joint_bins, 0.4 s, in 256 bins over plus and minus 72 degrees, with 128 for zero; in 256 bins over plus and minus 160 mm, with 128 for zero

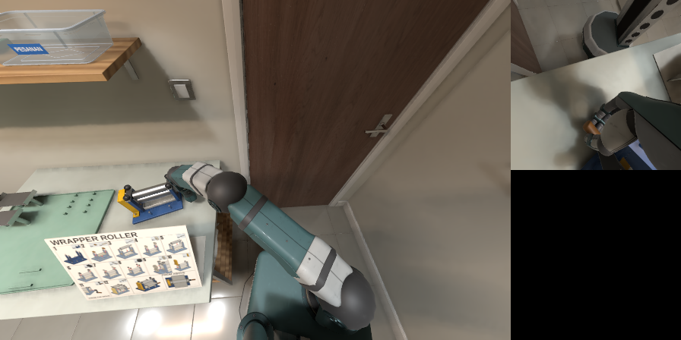R joints -65 66 62 42 -156, 374 615 29, 51 51 -70, -56 -43 -71, 13, tips 14 36 123, 21 64 126, 4 64 127. Torso joints 660. Base. Camera 13 190 803, 59 13 -80, 21 -98 0

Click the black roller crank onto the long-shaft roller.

128 129 126 130 128 1 128 128 128 128 128 128 128 128 128 128 128 128 128
